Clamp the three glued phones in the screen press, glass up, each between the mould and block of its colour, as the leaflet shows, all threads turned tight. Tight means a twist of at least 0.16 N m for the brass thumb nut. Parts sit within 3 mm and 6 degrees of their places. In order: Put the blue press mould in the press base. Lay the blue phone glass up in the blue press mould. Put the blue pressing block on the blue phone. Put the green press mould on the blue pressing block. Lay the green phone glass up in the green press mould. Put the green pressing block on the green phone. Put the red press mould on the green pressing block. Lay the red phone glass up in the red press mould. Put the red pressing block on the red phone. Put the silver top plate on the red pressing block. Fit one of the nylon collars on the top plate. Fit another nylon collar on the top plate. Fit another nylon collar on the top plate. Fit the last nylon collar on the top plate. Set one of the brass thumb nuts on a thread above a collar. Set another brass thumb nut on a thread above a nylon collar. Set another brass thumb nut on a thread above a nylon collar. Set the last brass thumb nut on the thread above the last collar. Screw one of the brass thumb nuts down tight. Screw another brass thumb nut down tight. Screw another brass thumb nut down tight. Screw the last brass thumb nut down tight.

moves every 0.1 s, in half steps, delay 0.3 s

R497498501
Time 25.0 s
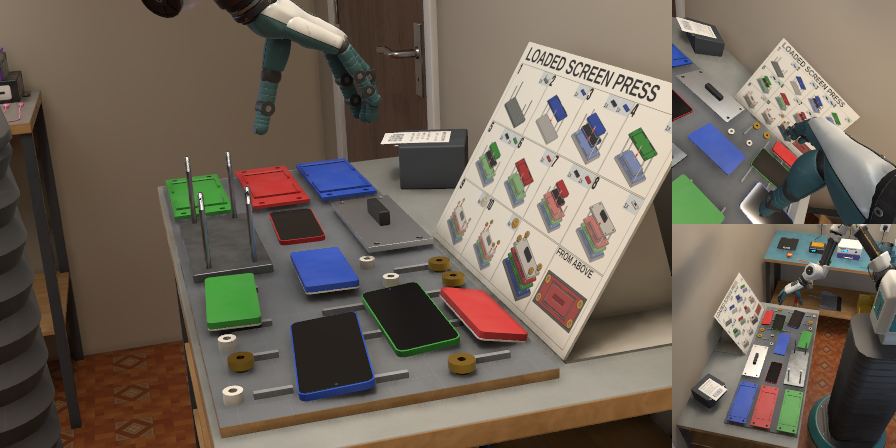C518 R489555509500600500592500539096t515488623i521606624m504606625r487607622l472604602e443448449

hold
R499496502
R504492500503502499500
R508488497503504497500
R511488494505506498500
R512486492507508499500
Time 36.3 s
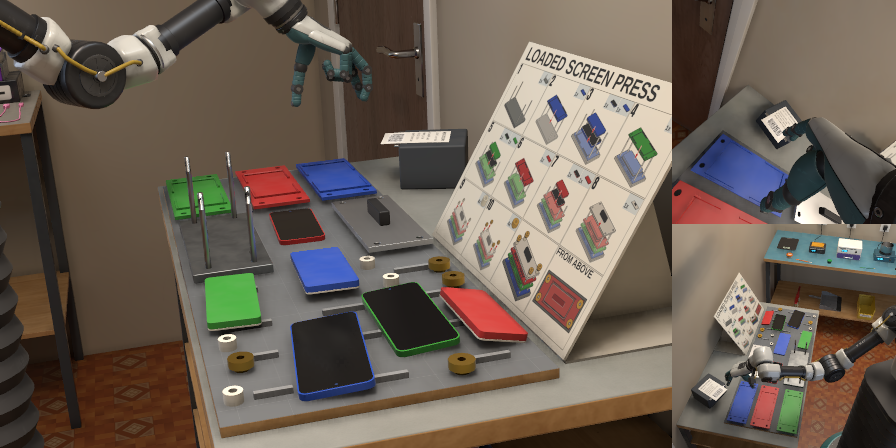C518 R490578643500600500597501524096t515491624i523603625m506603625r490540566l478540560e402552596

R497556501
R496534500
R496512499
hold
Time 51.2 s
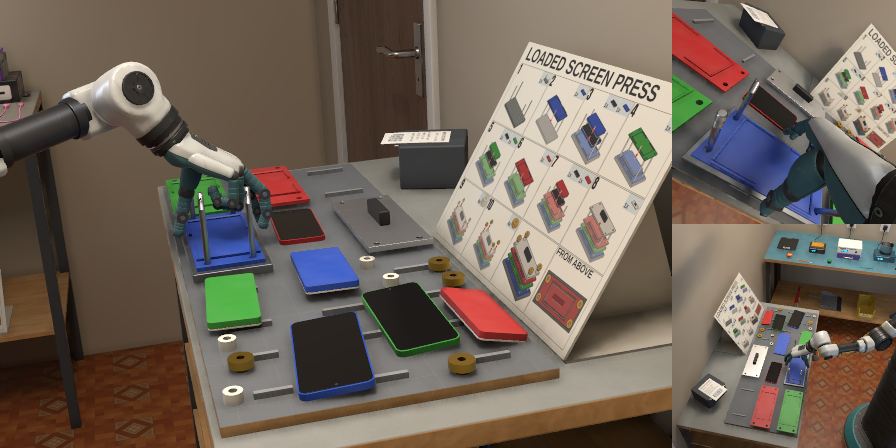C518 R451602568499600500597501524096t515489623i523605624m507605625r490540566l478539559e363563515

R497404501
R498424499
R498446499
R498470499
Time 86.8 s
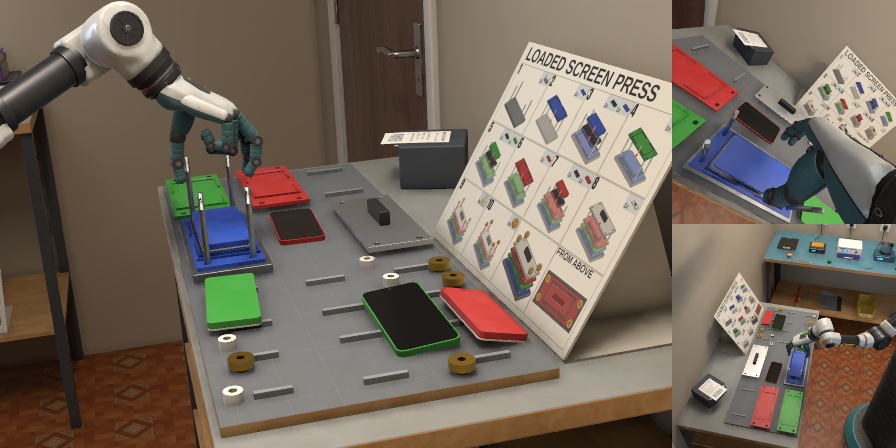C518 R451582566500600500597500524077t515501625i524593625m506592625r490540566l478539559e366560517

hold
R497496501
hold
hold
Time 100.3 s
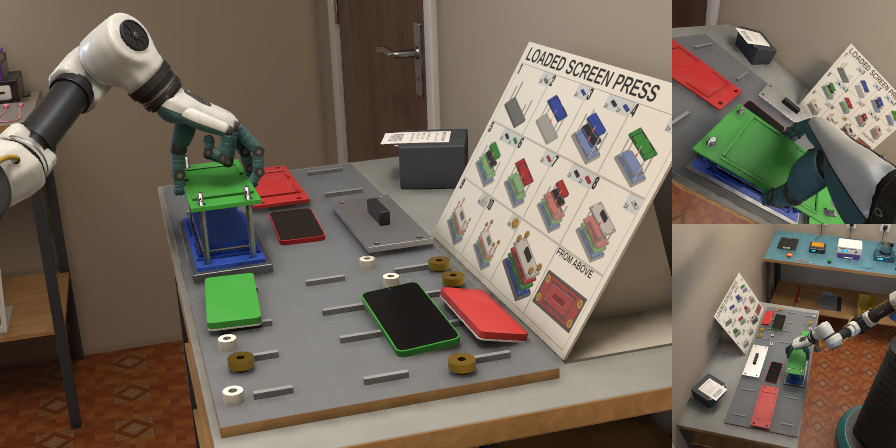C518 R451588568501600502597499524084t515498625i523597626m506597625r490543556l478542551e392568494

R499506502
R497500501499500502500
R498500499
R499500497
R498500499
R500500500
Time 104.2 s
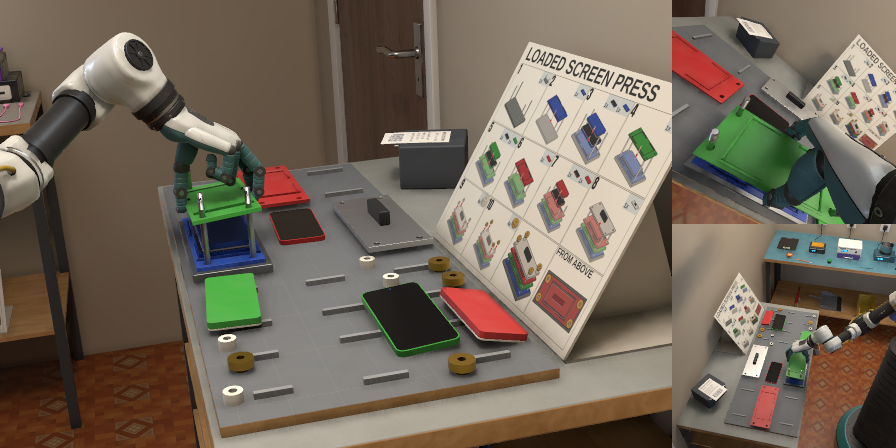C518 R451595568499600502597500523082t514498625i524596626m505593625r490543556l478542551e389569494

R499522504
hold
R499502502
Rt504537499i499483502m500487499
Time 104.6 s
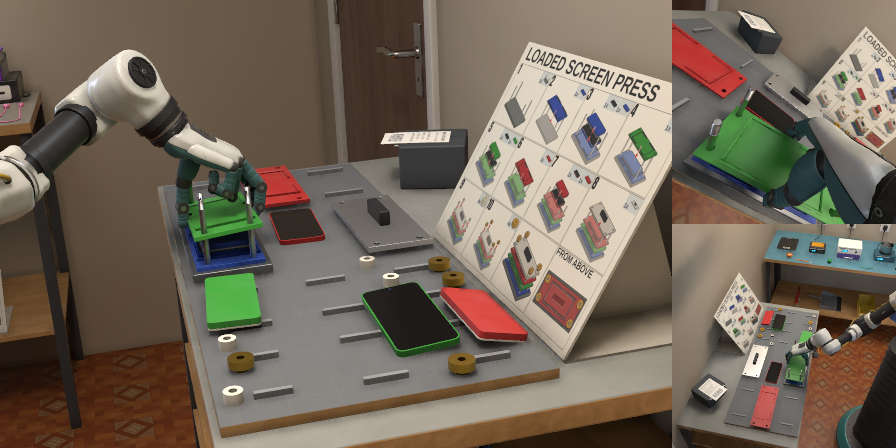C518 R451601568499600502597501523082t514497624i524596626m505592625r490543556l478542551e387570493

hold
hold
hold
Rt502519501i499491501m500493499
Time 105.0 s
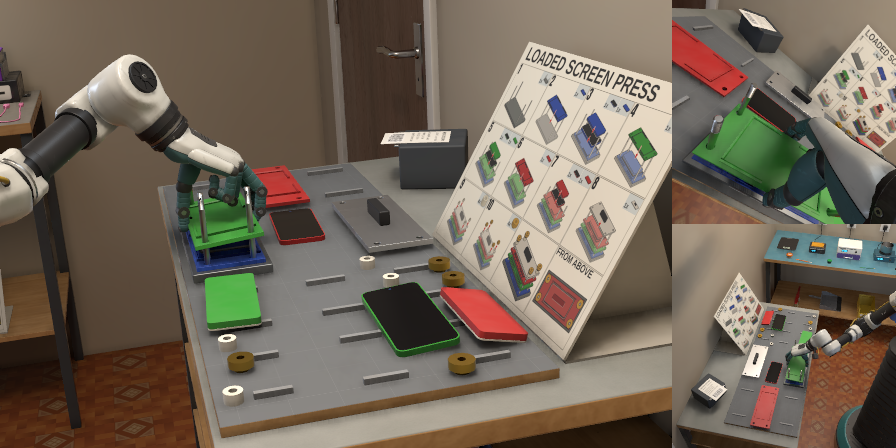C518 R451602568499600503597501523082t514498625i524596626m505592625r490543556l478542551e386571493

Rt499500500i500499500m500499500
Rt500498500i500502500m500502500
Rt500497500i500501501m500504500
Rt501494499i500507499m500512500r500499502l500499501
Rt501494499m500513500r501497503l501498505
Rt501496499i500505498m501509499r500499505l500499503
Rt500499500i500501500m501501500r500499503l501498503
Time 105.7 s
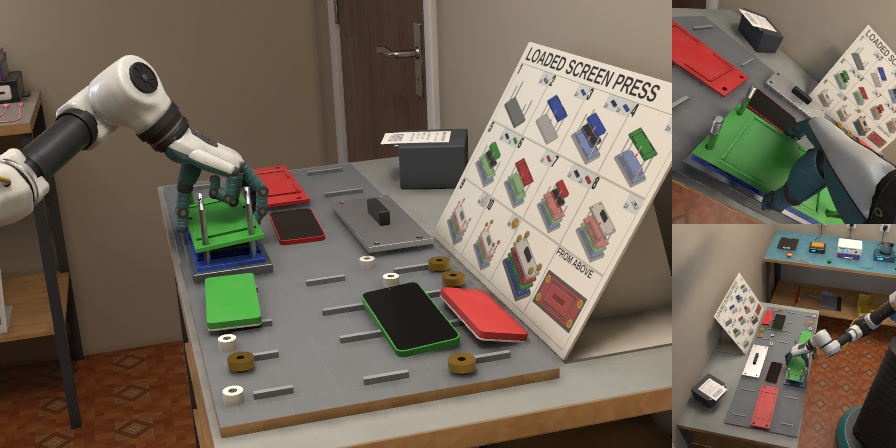C518 R451602568499600502597501524089t514493624i524599626m506595626r490543556l478542551e386571493

Ri500501500r500500502l501498503
Rm500498500r500500502l501499503
Rr500500502
Rr500500502l500500502
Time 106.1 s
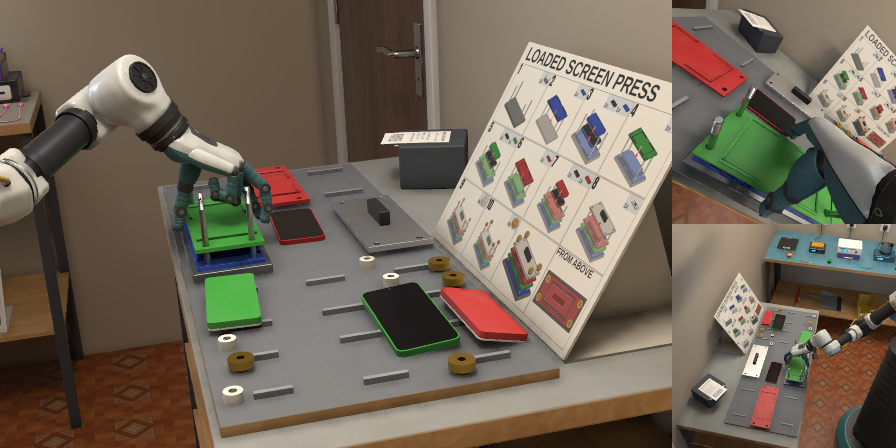C518 R451602568499600502597500524096t515488623i523603625m506607625r490541560l478540555e386571493

R499494502r500500502
R499488502r500500502
R497476501r500500502
R497462501
R497444501
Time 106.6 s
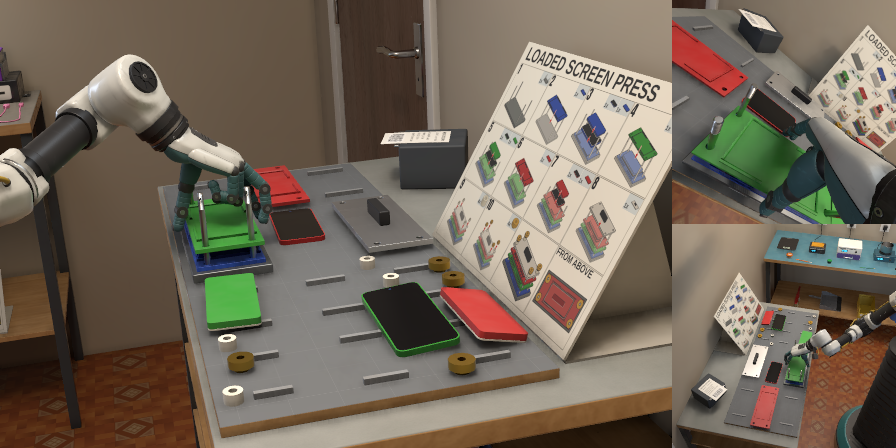C518 R451601568499600502597501523096t515488623i523603625m506605625r490541564l478539559e386571493

R497426501
R498418499
R498420499
R497432501
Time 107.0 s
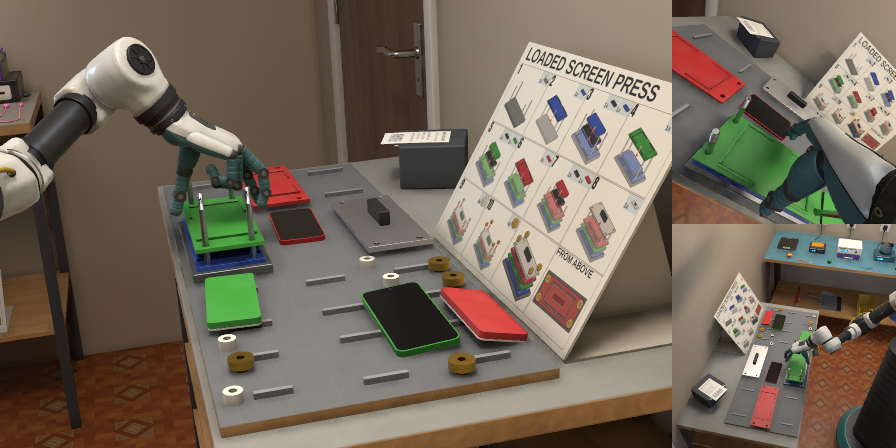C518 R451594568499600503597500523096t515488623i523603625m506605625r490541565l478539559e389569493

R497454501
R497474501
R497488501
hold
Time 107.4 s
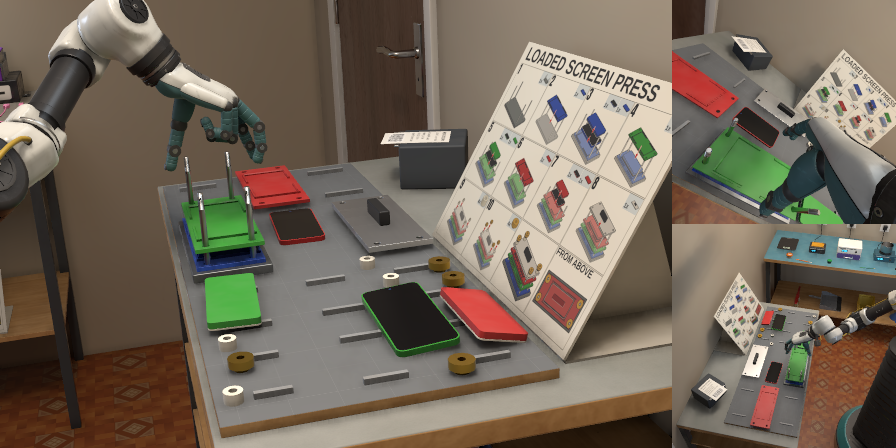C518 R451579568499600503597500523096t515488623i523603625m506605625r490541565l478539559e397564494

hold
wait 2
B499499500
B495496500
B489491500
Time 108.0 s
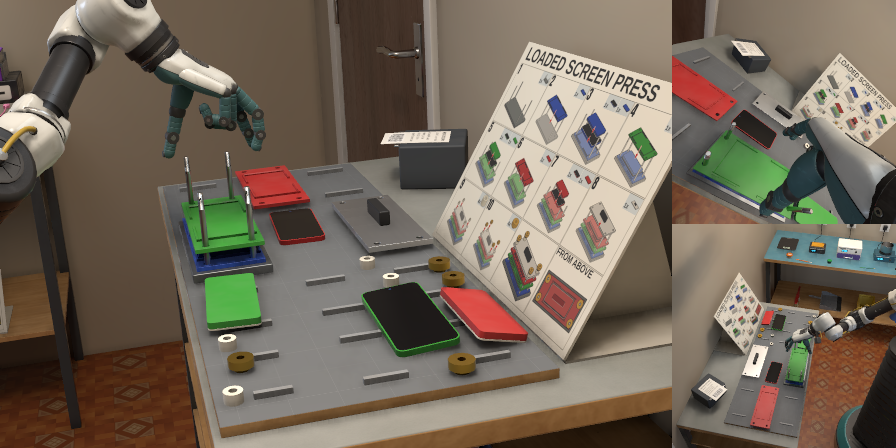C518 R451575568499600502597501523096t515488623i523603625m506605625r490541565l478539559e399563494

B483487500
B478483500
B474479500
B470476500
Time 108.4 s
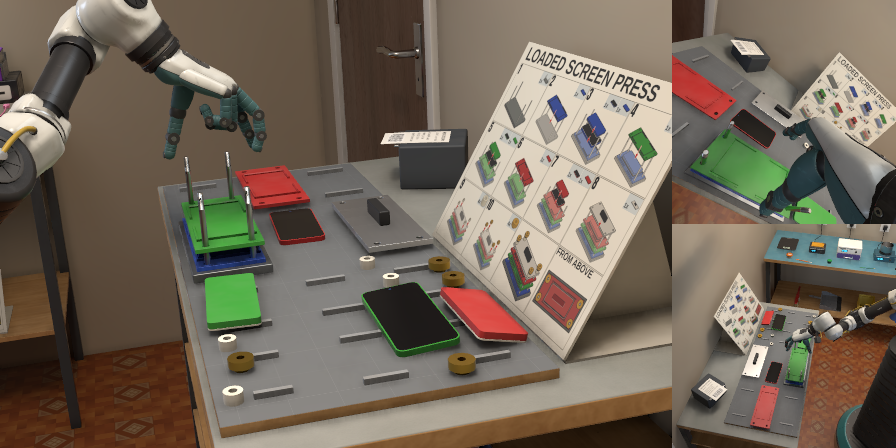C518 R452576566499600502597501523096t515488623i523603625m506605625r490541565l478539559e400563491

B467474499
B466473499
B465472500
R497496501 B465473500
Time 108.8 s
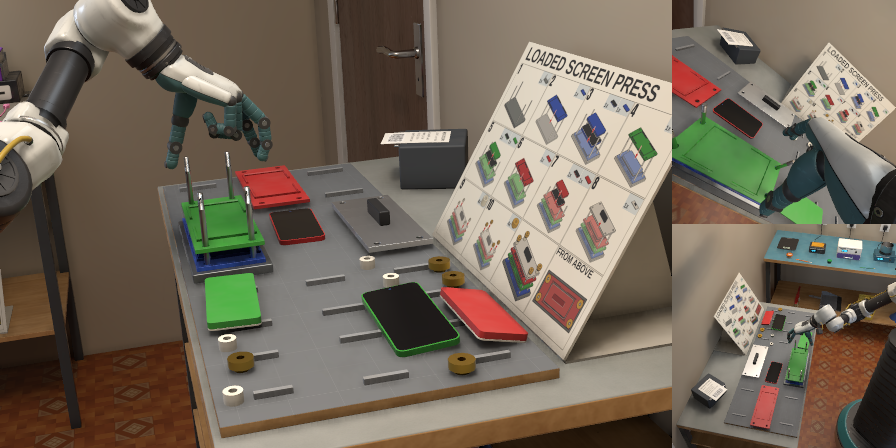C518 R455576551499600502597501523096t515488623i523603625m506605625r490541565l478539559e403563477

B466473500
B468475499
B471477499
B475480500
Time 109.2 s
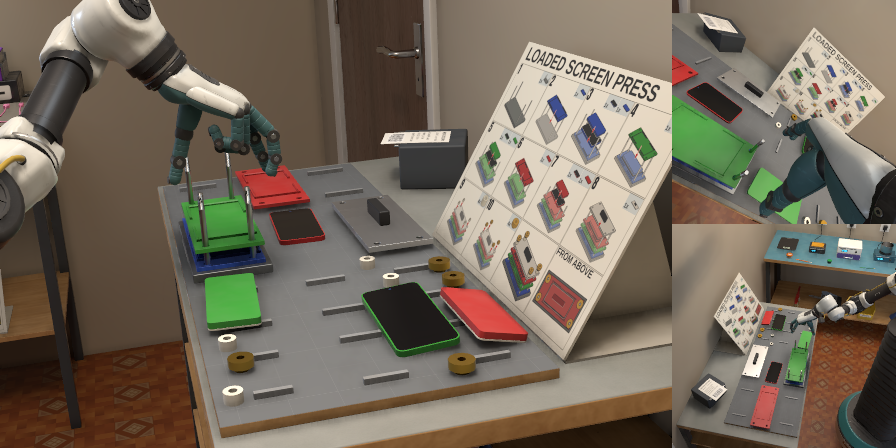C518 R459576532499600502597501523096t515488623i523603625m506605625r490541565l478539559e406563459

B479483500
B484487500
B490491500
hold
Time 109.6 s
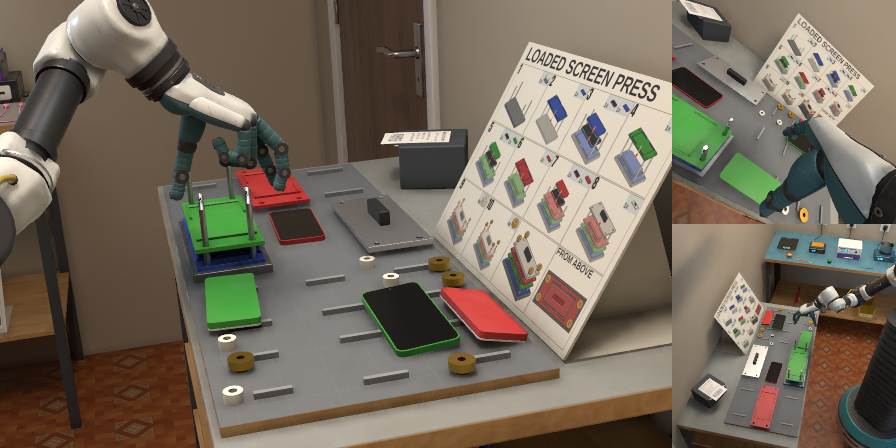C518 R463575516499600503597500523096t515488623i523603625m506605625r490541565l478539559e410563443

hold
hold
hold
hold
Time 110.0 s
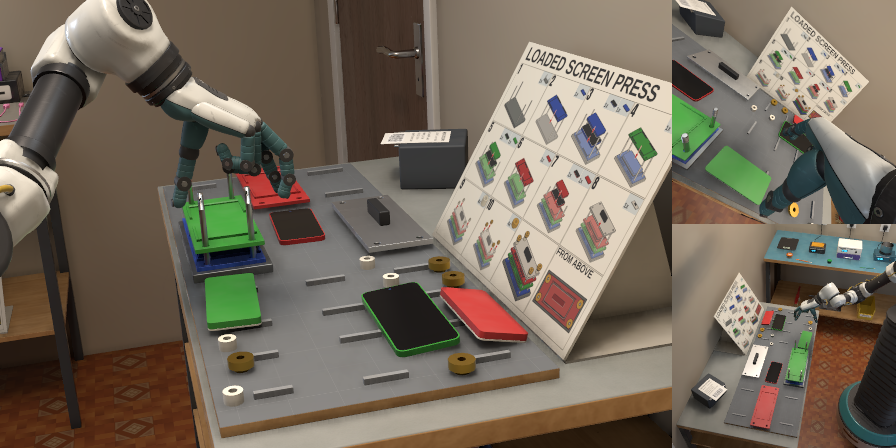C518 R464575509499600503597500523096t515488623i523603625m506605625r490541565l478539559e411563438

hold
R509496495t500509501i500491500m500490500
R522496494501500498500t500511501i500490500m500488500
R546496488t500507501i500496500m500495500
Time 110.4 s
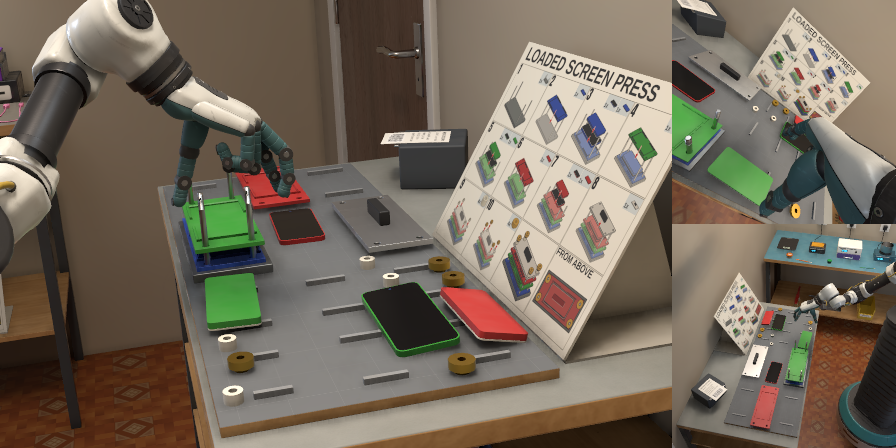C518 R464575511499600502597501523096t515488623i523603625m506605625r490541565l478539559e411563437

R567498484501500496500t500502500i500501500m500499500
R587498477503498497500t500508501i500496500m500496500
R595496473504498495500t500502500i500497500m500497500
R597494472504500495500t500512501i500495501m500494500r500500499
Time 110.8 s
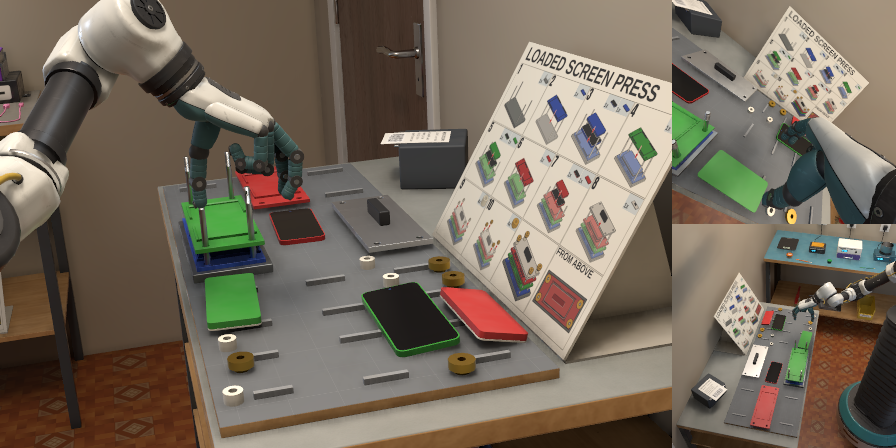C518 R469575509500600503597500523082t515498624i523595625m506595625r490541565l478539559e415559434

R595498473504500495500t500498499i500501500m500501500r500500501
R592508475502500494500m500501500
R587524477502498494500t500494499m500502500
R563554482
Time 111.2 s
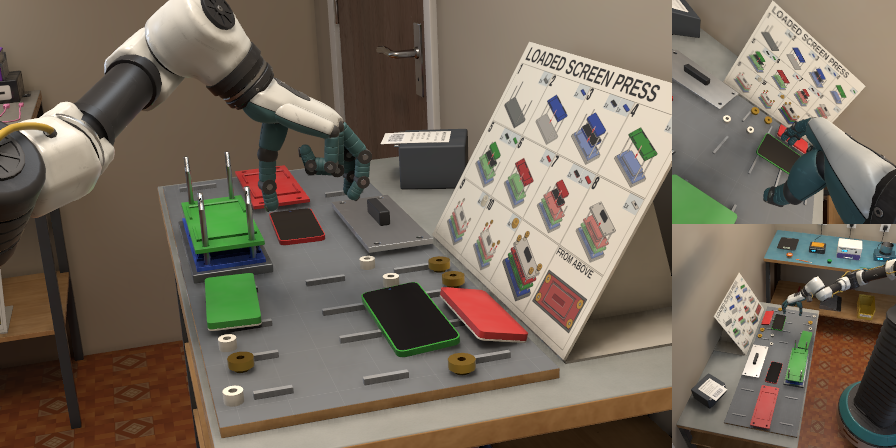C518 R490576504502600505597497524074t515504625i523592626m506592625r490541565l478539559e425547426

R539580490501500496500
R514590497
R500582500
R495560502
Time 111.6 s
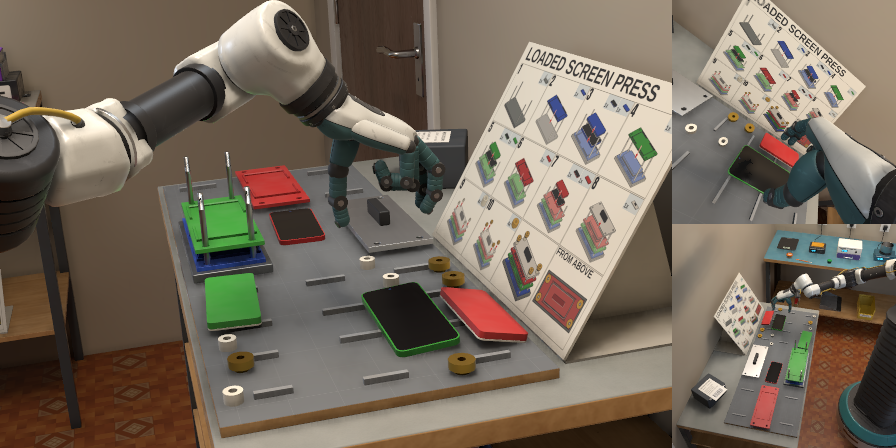C518 R508581499504600506597495525078t515501624i523593626m506593625r490541566l478539559e427545430

R495536502
R496514500
hold
hold
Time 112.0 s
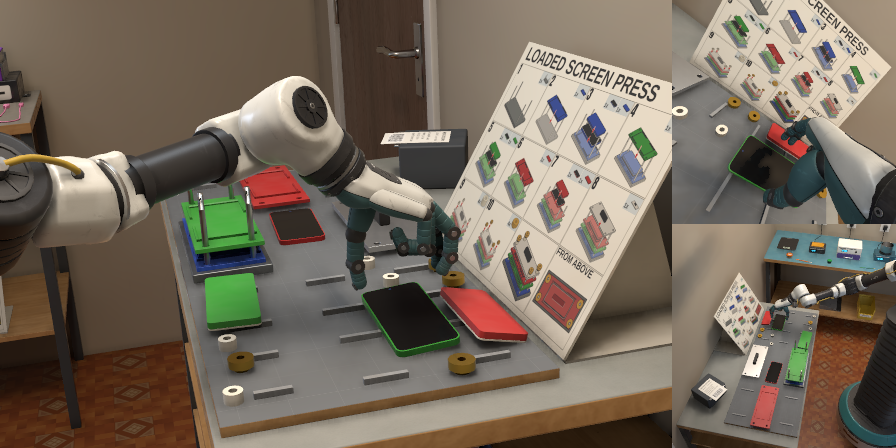C518 R510599498505600507597494525078t515500624i523593626m506593625r490541566l478539559e422553435

hold
hold
R498508499t500504500m500499500
R500518500t500510501i500497500m500496500r500500498l501501499
R502526501t500504500i500499500m500498500r500499500l501500500
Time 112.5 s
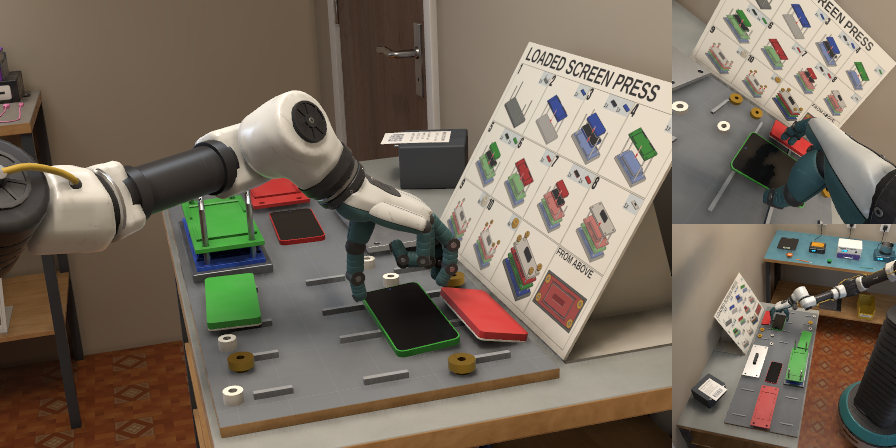C518 R510601498505600507597493525078t515500624i523593626m506593625r490541566l478539559e421554436

R502530501t500498500i500499500l500500501
R500528500m500501500r500500501
R500518500
R497508501
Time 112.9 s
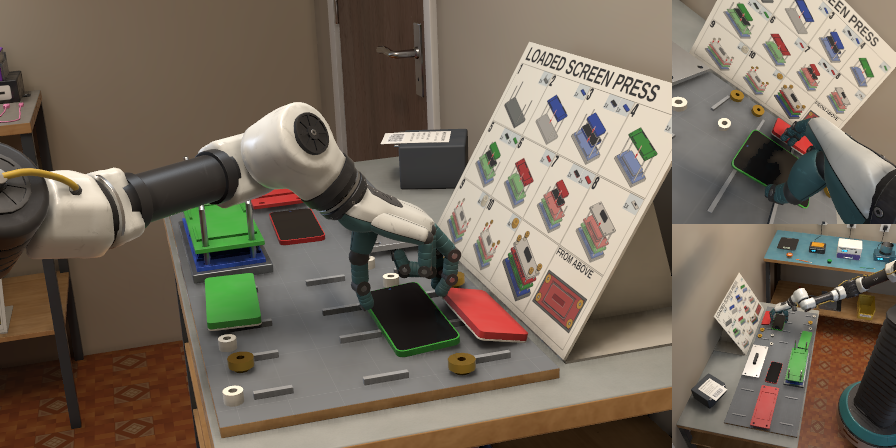C518 R510605498505600507597493525069t515507625i523592626m506590625r490540565l479539559e420555438

hold
hold
Rt501499500
hold
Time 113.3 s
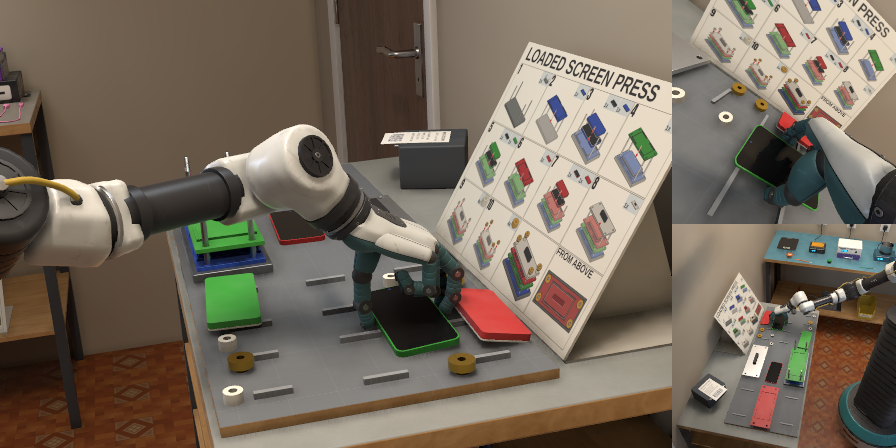C518 R511609498505600507597493525074t514503624i523592626m506591625r490540566l478539560e419557441

hold
Rt501498500
Rt501509500i500489500m500490500
Rt501503500i500499500m500498500r500500499
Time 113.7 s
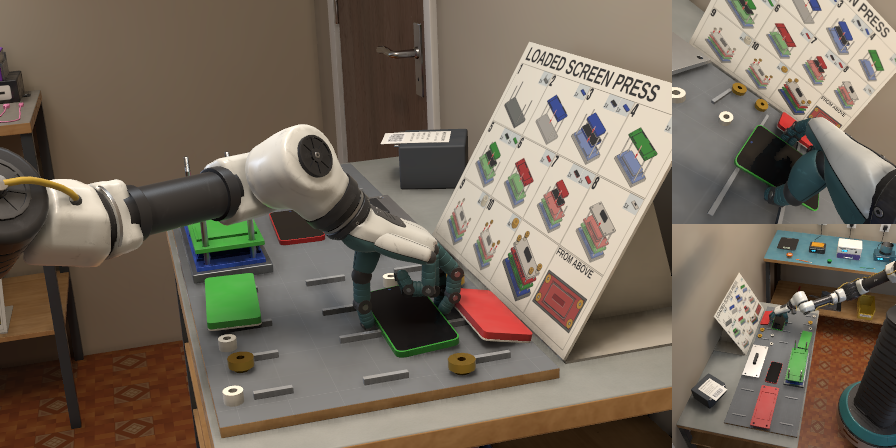C518 R511609498505600507597493525073t514503625i523592626m506591625r490540566l478539560e419557441

Rt501509500i500499500m500497500r500500497l501500498
Rt501514500i500497500m500495499
Ri500495500r500500497l501500497
Rt501515500i500494500m500492499r500500497
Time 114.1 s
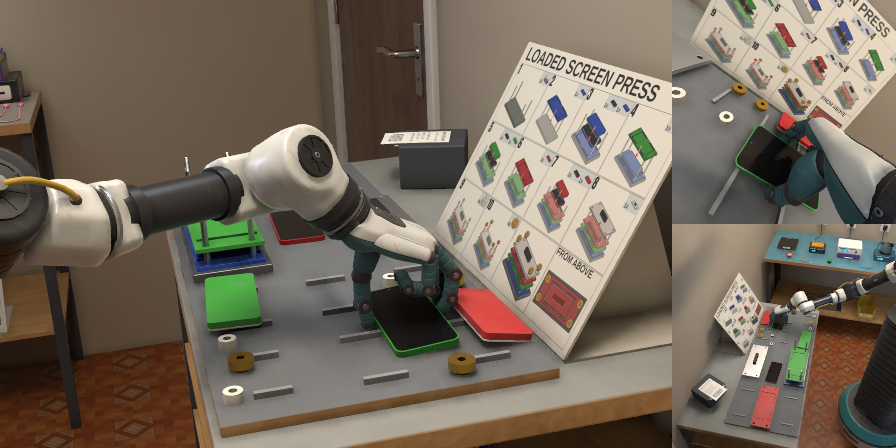C518 R511609498505600507597493525069t515504624i524588626m506588626r490540566l478539560e419557441

Rr500500497l501500497
Rr500500497
Ri499494500r500500497l500500498
Rr500500497l500500498
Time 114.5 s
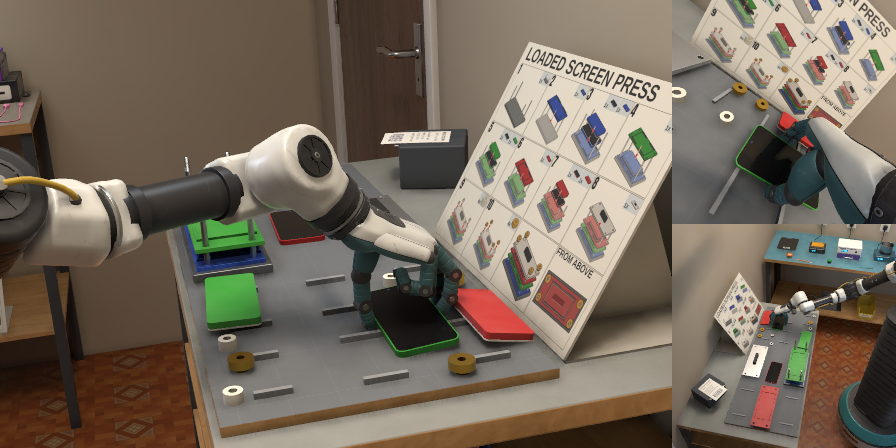C518 R511609498505600507597494525067t514506624i524588626m507588625r490540562l479539557e419557441

hold
Rr499501498l500501498
hold
hold
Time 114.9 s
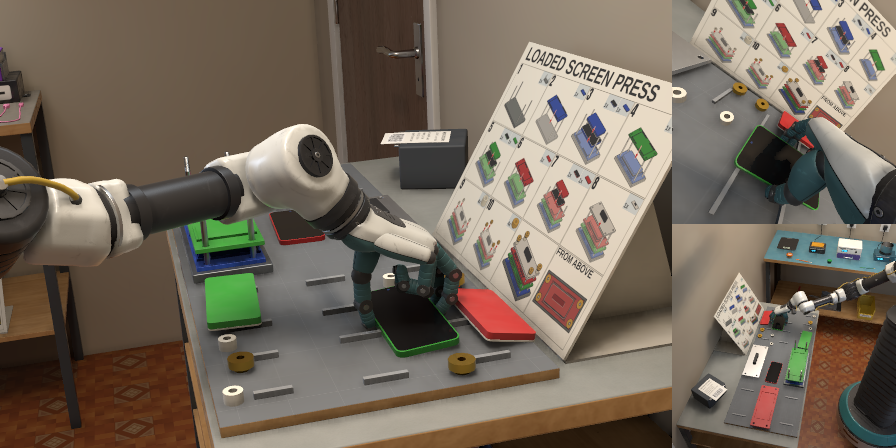C518 R511609498505600507597494525067t514506625i523588626m507588625r491540558l479539553e419557441

Rr500502499l500501499
hold
hold
R498488499
R498474499
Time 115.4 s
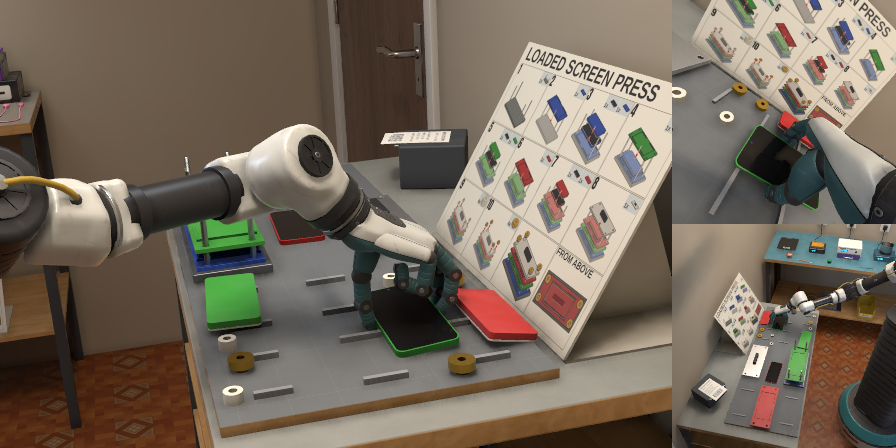C518 R511609498505600507597494525067t514506625i523588626m507588625r490541557l479540552e419557441

R498448499
R496426499
R496406500
R494396504
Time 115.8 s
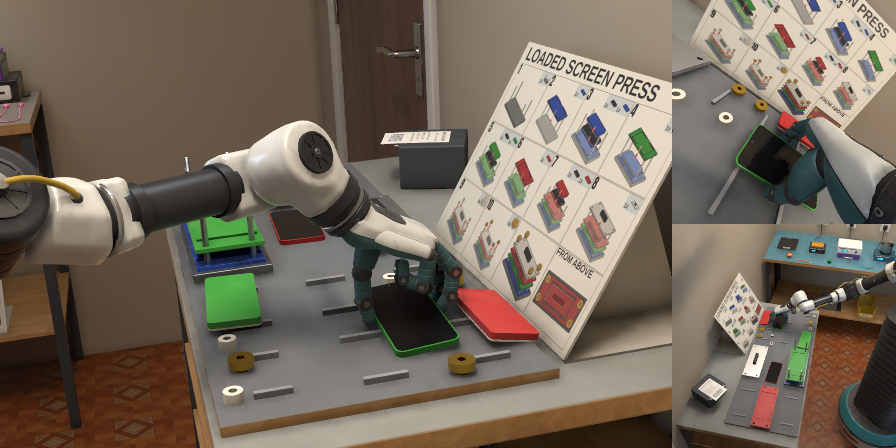C518 R511608498505600507597494525067t515506625i523588625m507588625r490542556l478541551e420556440

R484396517
R471406534
R452434554499500502500
R439464572497500503500
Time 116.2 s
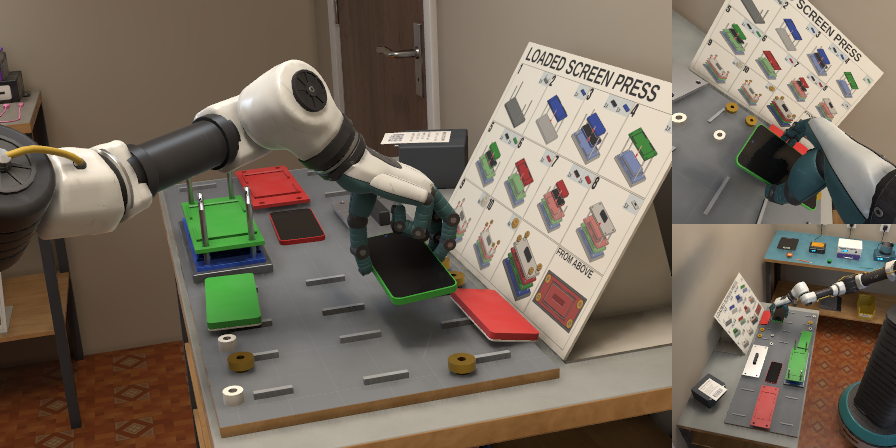C518 R510590498505600507597493524067t515506625i523588625m506588625r490542556l478541551e424550434

R430486582
R432492583497500501500
R431496580497500501500
R430496582497500501500
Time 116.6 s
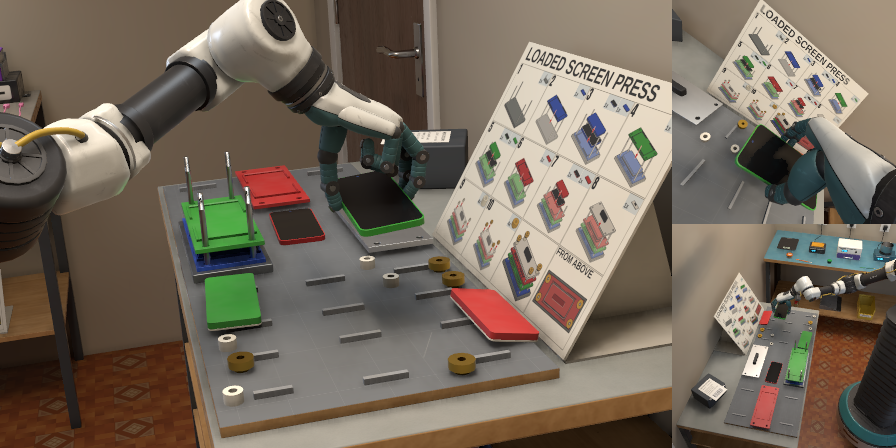C518 R502577509504600506597494524067t515506625i523588625m506588625r490542556l478541551e424551440

R431498580499500504500
R431496580
R431496580497500501500
R431496580497500501500
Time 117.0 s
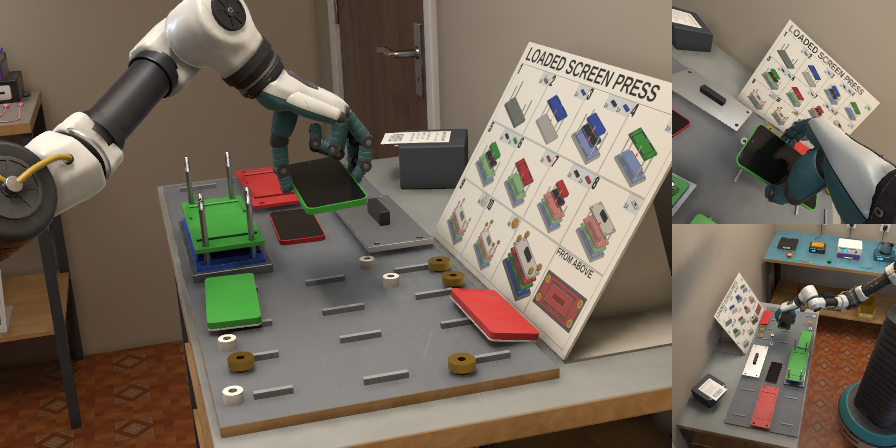C518 R487576526504600504597496524067t515506625i523588625m506588625r490542556l478541551e414560460

R431496580497500501500
R431496580497500501500
R431496580497500501500
R431498580499500502500
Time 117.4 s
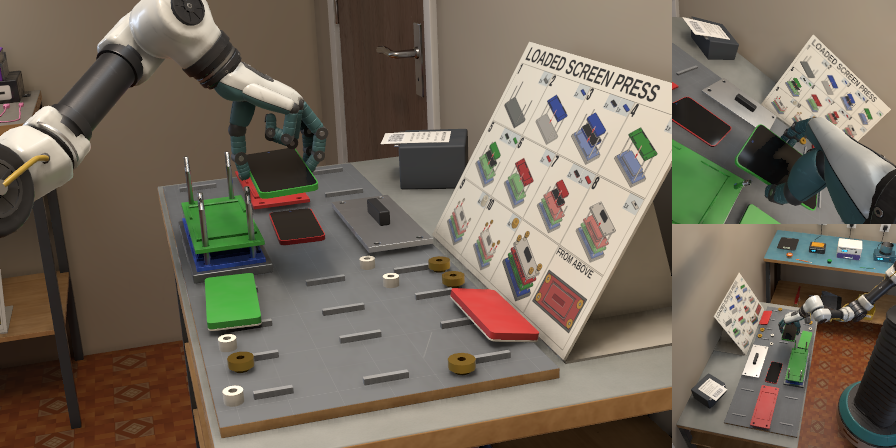C518 R473577543502600503597498524067t515506625i523588625m506588625r490542556l478541551e402562479

R433512575499500502500
R442530565
R463552539499500502500
R483566517
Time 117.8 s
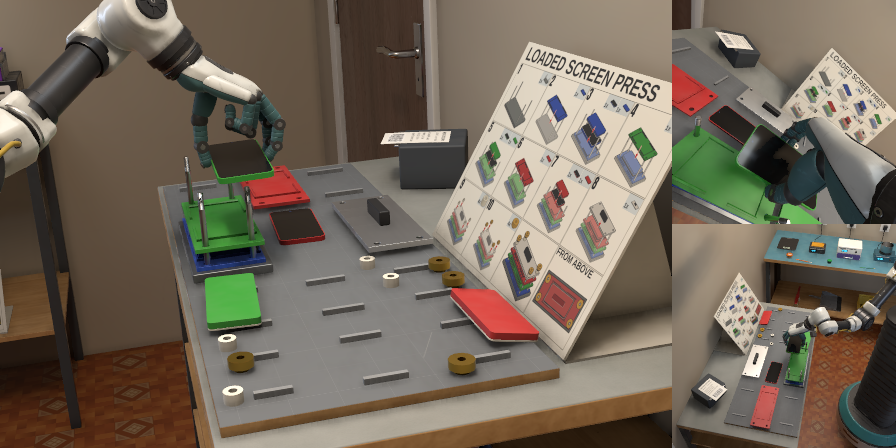C518 R459577561501600501597499524067t515506625i523588625m506588625r490542556l478541551e389558495

R497558501
R499536497
R499512497
hold
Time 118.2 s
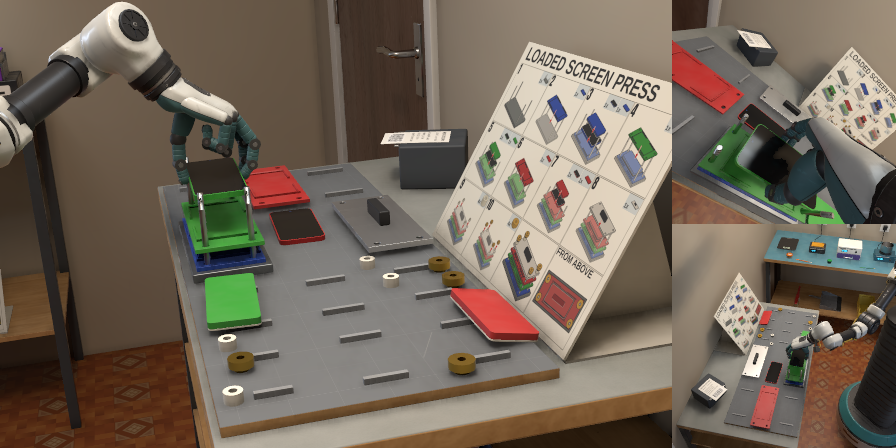C518 R450587570499600500597501524067t515506625i523588625m506588625r490542556l478541551e383557499

hold
hold
hold
hold
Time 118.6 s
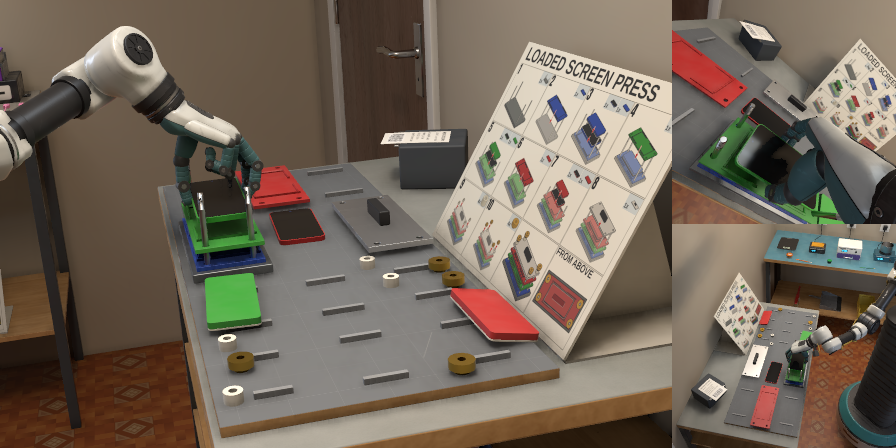C518 R451593570499600500597501524067t515506625i523588625m506588625r490542556l478541551e382558498

hold
R499494497t499514499i501494500r500501499l500501500
hold
hold
hold
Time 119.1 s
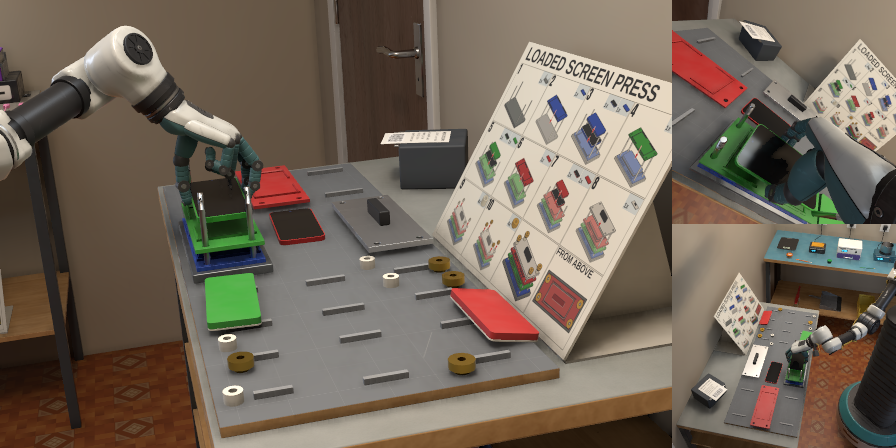C518 R451593570499600500597501524067t515506625i523588625m506588625r490542556l478541551e382558498

R496502499498500499500
R496510500496500499500t502514499i499495500m499492499
R496516500494500498500
R497518501494498498500
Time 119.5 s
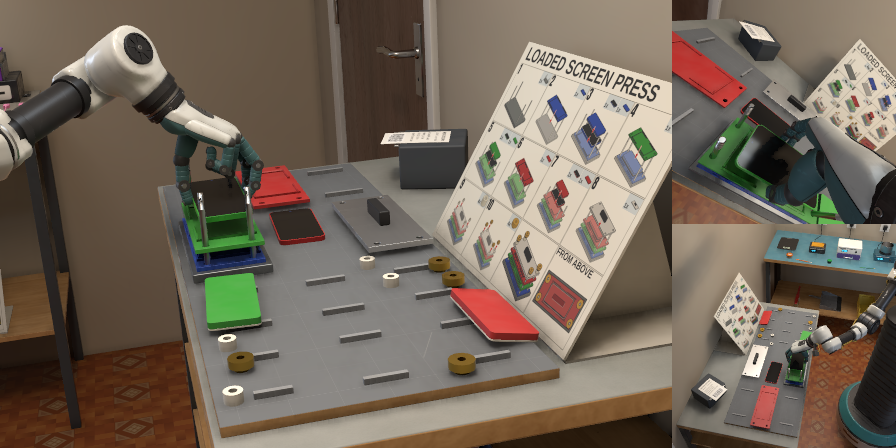C518 R451593570499600500597501524067t514506624i524587625m507588625r490543556l478542551e383558498

R498516499
R498510499
hold
R496498499
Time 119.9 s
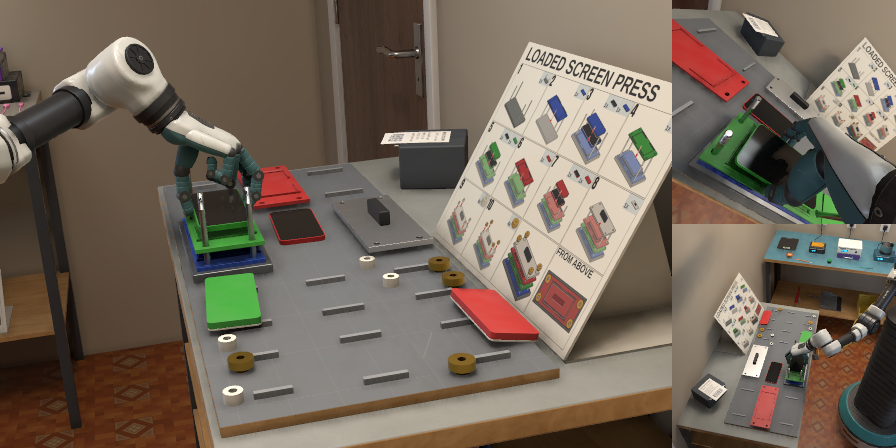C518 R451597570500600497597500525067t515506624i524588625m506588625r490543556l478542551e382558499

R496498499
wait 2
Rt500507500i500497500m500496500
Rt499500500i500499500m500499500
Rt500498500i500502500m500502500
Rt500496500i500504500m500504500
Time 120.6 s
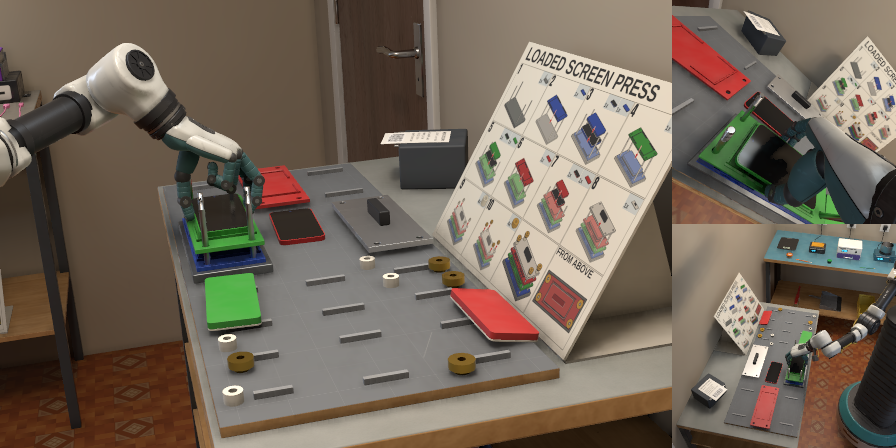C518 R451599570501600497597500525067t515506624i524588625m506588625r490543556l478542551e382558498

Rt500493500i500508500m500508500r500499502l500499501
Ri500508500m500505500r500496503l500500503
Rt500497500i500502500r500499505l500499504
Rr500499504l501497504
R498492499i500498500r500501505l501498505
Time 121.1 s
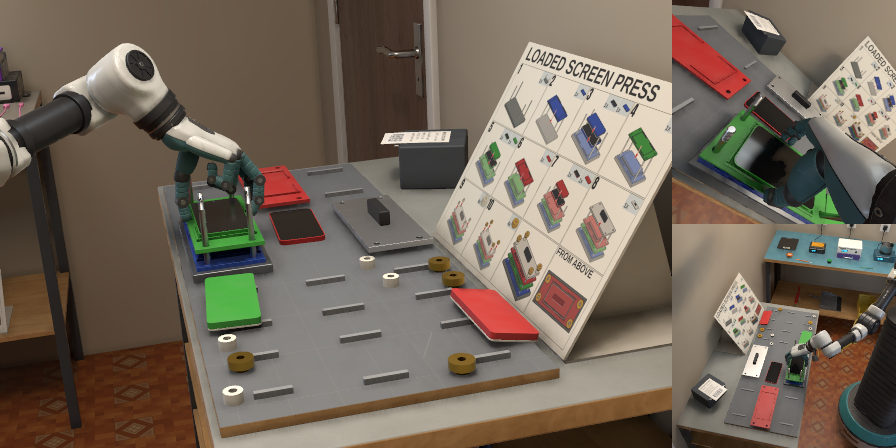C518 R451599570501600497597500525080t515500624i524595625m506594626r490542557l478541552e382558498

R498484499
R498470499r500500503
R496454499l500500501
R496434499r500499501
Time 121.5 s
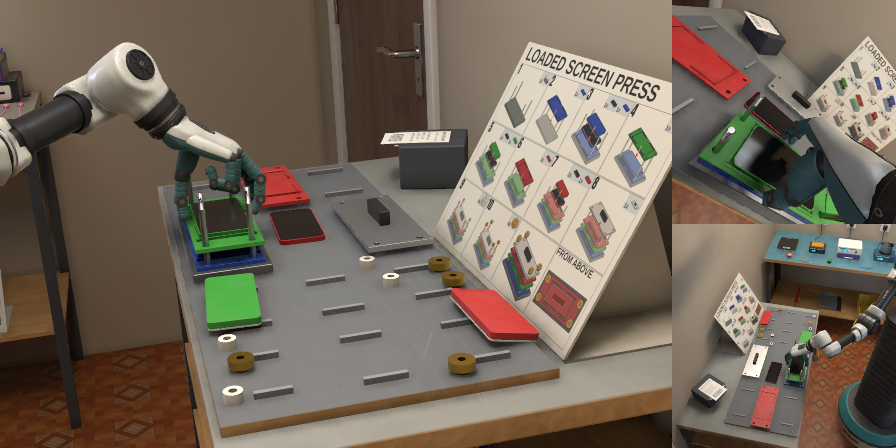C518 R451598570501600497597500525082t515498624i524595625m506595625r490541563l478539557e382558498

R497414497r500499501
R502414479r500500501
R506430447l501500501
R510456422
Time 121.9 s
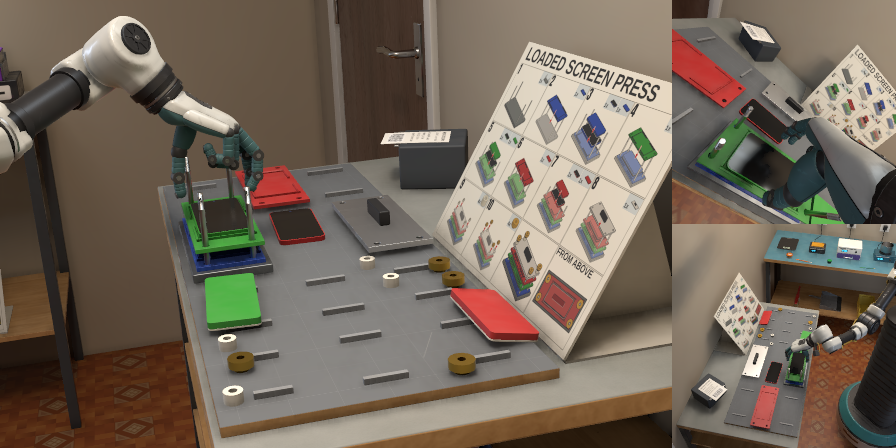C518 R451588570501600497597500525082t515498624i524595625m506595625r490540565l478539559e382557499

R510480416
R509492428
R505496450
R502496475
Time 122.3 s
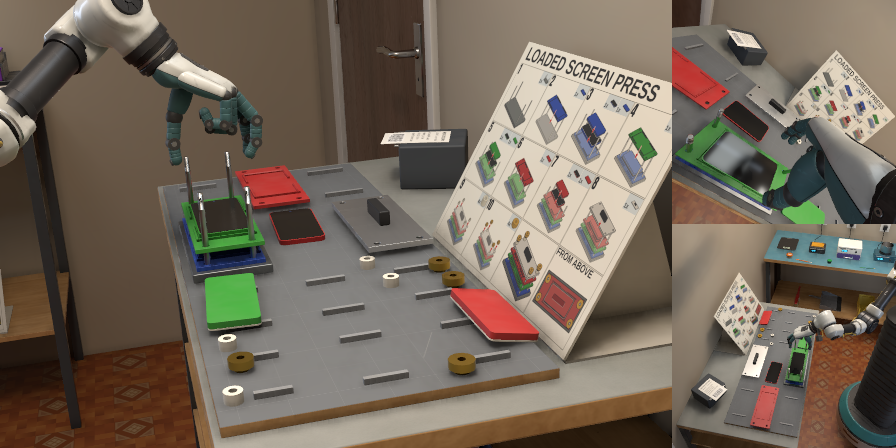C518 R453575558501600497597500525082t515498624i524595625m506595625r490540566l479539560e385559496

hold
R496496499
hold
hold
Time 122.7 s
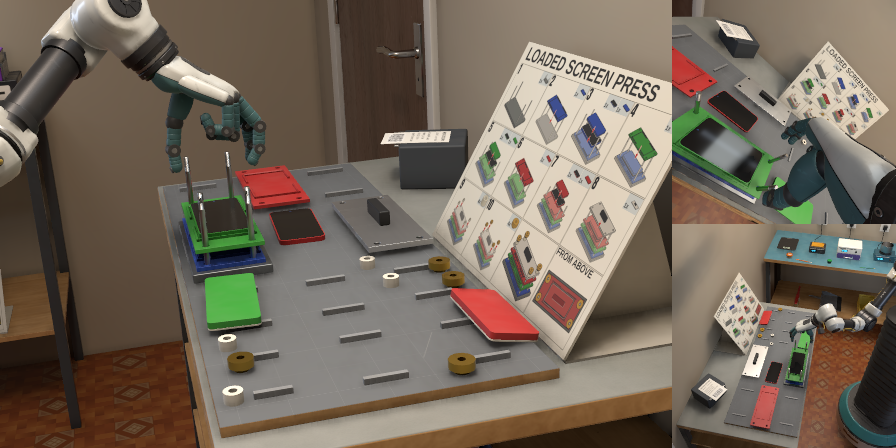C518 R454575549501600497597500525082t515498624i524595625m506595625r490540566l479539560e387564488

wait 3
R500498489500502500500t500506500i500495500m500495500
R502496475
R505496450502504501500t500506500i500495500m500495500
R509496428502506501500t500505500
